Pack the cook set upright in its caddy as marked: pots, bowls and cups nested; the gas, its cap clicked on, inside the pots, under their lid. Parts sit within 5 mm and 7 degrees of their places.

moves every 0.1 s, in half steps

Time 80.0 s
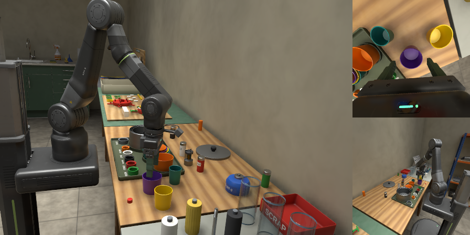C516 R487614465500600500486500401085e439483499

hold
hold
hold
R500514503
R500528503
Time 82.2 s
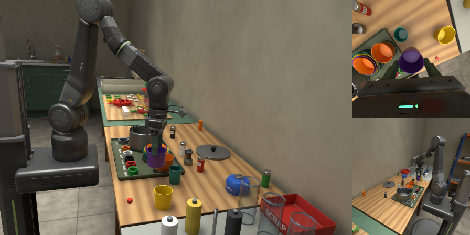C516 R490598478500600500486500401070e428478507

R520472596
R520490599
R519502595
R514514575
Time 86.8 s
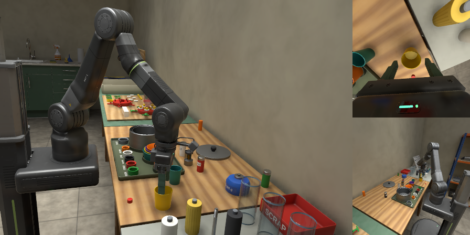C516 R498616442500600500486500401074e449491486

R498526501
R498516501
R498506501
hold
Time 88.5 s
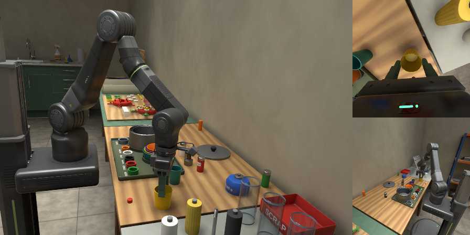C516 R498619442500600500486500401059e450492485

R497432542
R494428569
R494434587
R493444596
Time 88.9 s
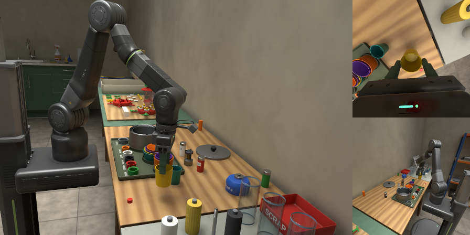C516 R497603455500600500486500401059e440484496

R494456603
R492462607
R494470609
R492478610
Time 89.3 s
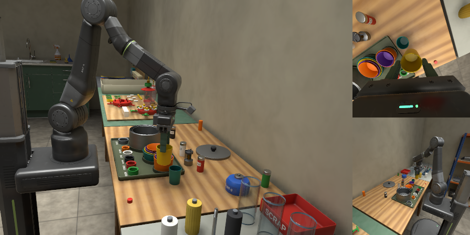C516 R496595478500600499486499401059e430479507

R493488612
R494498609
R495512586
R496524559
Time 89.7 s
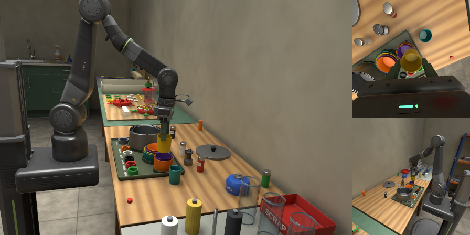C516 R495594500500600499486499401059e425477515

R498524531
R499516511
hold
hold
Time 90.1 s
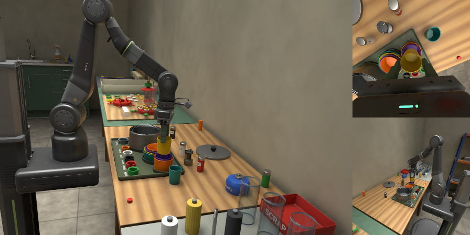C516 R495598504500600500486500401059e427478516

hold
R500518500
R500536500
R500550500
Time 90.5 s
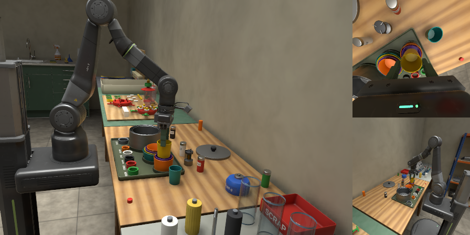C516 R495604504500600500486500401059e430479516

R500556500
R500554500
R497546500
R497530500
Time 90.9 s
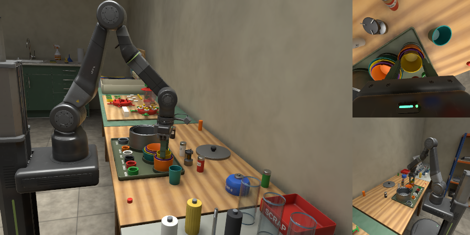C516 R495615504500600500486500401059e440483517

R498516501499500498510
hold
hold
hold
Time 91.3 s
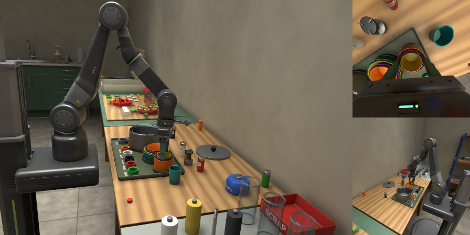C516 R495616504500600500486500401069e441483517

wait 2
R500480497
R502460490500498500500
R515456466502496499500
R531464438502494499494
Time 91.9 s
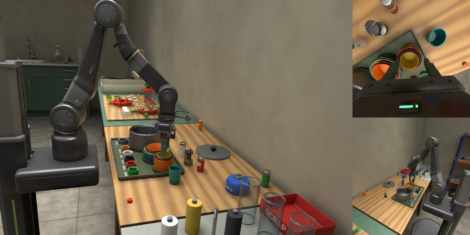C516 R497610501500600500488500401069e437482515

R541486419500492500500
R544508417498490501500
R535522433498492501500
R522526455500494500500
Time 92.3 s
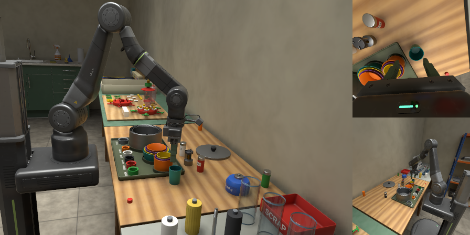C516 R506610484499600500494500400063e445486508

R510520478
R503512492
R499504498
hold
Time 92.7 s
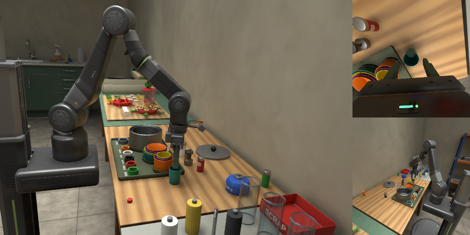C516 R507613481500600500495500400063e449488506

R497500503
hold
hold
hold
R498514501
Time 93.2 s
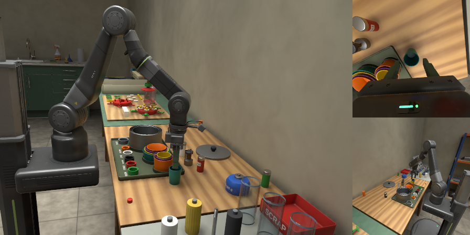C516 R507614481500600500495500400063e449488506

R498528501
R498528501
R497516500
R497506500
